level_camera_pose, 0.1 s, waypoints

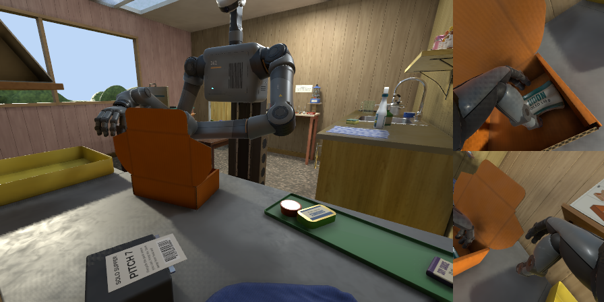R -389 147 710, 3 87 -50, 5 -50 -86, 60, tips 17 9 123, 27 85 124, 6 86 125, -16 85 121. L -218 302 677, -6 100 2, 35 0 94, 77, tips 17 0 123, 28 -93 124, 6 -94 125, -17 -93 121. Base. Camera 339, 0 27 96, 100 -1 0
R403537428503587450505450414060t500500500i500500500m500500500r500500500 L446576419494600502535500594077t500500500i500500500m500500500r500500500 B500500500

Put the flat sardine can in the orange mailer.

R403537427502587450505450414061t499500500r500501500 L447565419493600502536500593077m500500499
